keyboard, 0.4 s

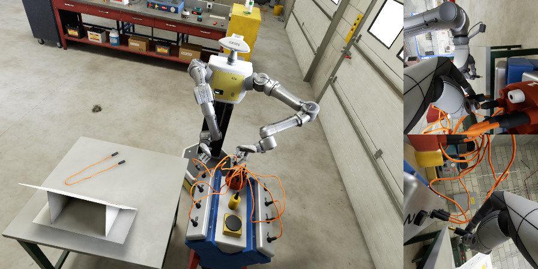R 137 1111 949, -52 48 -71, 46 -54 -70, 0, tips 17 39 133, 19 59 135, 7 48 68, -11 47 60. L 361 1052 953, -47 59 -65, 84 6 -54, 1, tips 17 -38 134, 18 -63 135, 7 -49 67, -11 -46 60. Base. Camera 1200, 10 66 74, 99 -14 0

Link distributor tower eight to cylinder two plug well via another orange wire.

R> d4 f6 index 1 0 0 L> f6 x1
